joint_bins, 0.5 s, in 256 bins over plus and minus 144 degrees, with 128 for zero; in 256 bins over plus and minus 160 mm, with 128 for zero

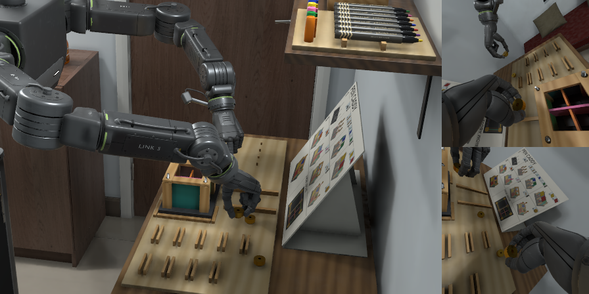R joints 91 51 -105 75 107 -41 -22, 629 -275 147, 0 -1 -100, 78 62 -1, 17, tips 12 24 104, 20 55 105, 5 52 105, -8 34 49, -18 33 44. L joints 87 20 -98 82 89 -43 -3, 563 -47 143, 1 1 -100, -43 90 0, 18, tips 13 -24 104, 20 -55 105, 5 -54 105, -8 -33 49, -18 -33 44. Torso joints 785. Base. Camera 726 -1442 868, -11 89 -44, 99 14 4

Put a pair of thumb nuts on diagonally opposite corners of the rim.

124 121 134 129 136 116 103 8 128 128 128 128 128 128 128 128 128 128 129 127 128 129 128 129 139 125 153 98 111 180 10 128 128 128 128 128 128 128 128 128 128 127 127 128 127 128 131 128 128 128
